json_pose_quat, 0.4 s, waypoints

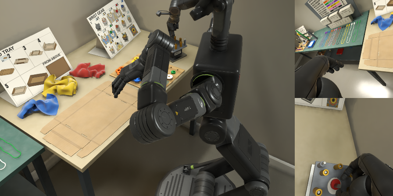R 314 -646 143, -16 20 -97, 44 -86 -25, 12, tips 13 27 124, 16 63 124, 6 45 63, -10 43 56, -22 41 51. L 277 239 387, 0 1 -100, -94 -34 0, 96, tips 15 12 123, 21 -106 124, 4 -106 125, -13 -107 122, -28 -104 102. Base. Camera -34 1056 1069, 23 -74 -64, -96 -27 -3
{"right": {"position": [0.314, -0.646, 0.143], "rotation": [0.118, -0.963, -0.235, 0.055], "gripper": 0.012, "thumb": [0.013, 0.027, 0.124], "index": [0.016, 0.063, 0.124], "middle": [0.006, 0.045, 0.063], "ring": [-0.010, 0.043, 0.056], "little": [-0.022, 0.041, 0.051]}, "left": {"position": [0.277, 0.239, 0.387], "rotation": [0.002, -0.819, 0.574, 0.002], "gripper": 0.096, "thumb": [0.015, 0.012, 0.123], "index": [0.021, -0.106, 0.124], "middle": [0.004, -0.106, 0.125], "ring": [-0.013, -0.107, 0.122], "little": [-0.028, -0.104, 0.102]}, "base": [0.000, 0.000, 0.000]}

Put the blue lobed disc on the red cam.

{"right": {"position": [0.355, -0.548, 0.148], "rotation": [0.070, -0.891, -0.445, 0.056], "gripper": 0.023, "thumb": [0.015, 0.020, 0.124], "index": [0.015, 0.072, 0.125], "middle": [0.006, 0.044, 0.071], "ring": [-0.010, 0.040, 0.065], "little": [-0.021, 0.038, 0.057]}, "left": {"position": [0.276, 0.239, 0.387], "rotation": [0.002, -0.818, 0.575, 0.001]}}
